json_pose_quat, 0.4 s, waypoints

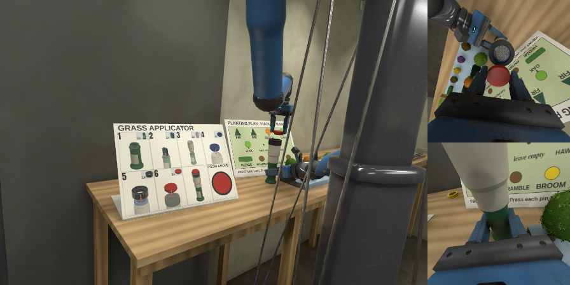R 488 -56 51, 85 43 -31, 45 -89 1, 41. L 512 -77 242, 4 -3 -100, 67 74 0, 48. Base. Camera -559 440 372, 96 -19 -18, -18 -98 7
{"right": {"position": [0.488, -0.056, 0.051], "rotation": [0.134, -0.786, -0.192, -0.572], "gripper": 0.041}, "left": {"position": [0.512, -0.077, 0.242], "rotation": [0.023, 0.360, 0.933, -0.007], "gripper": 0.048}, "base": [0.000, 0.000, 0.000]}

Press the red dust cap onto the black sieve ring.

{"right": {"rotation": [0.132, -0.786, -0.193, -0.572], "gripper": 0.031}, "left": {"position": [0.484, -0.052, 0.230], "gripper": 0.039}}
